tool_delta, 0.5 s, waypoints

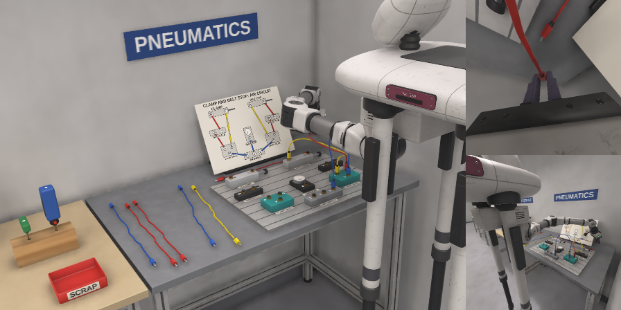R 304 795 2091, 9 90 43, -98 -1 22, 14. Base. Camera 892, -2 39 92, 100 6 0

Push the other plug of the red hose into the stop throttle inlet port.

R581467427505581552486 B500501500
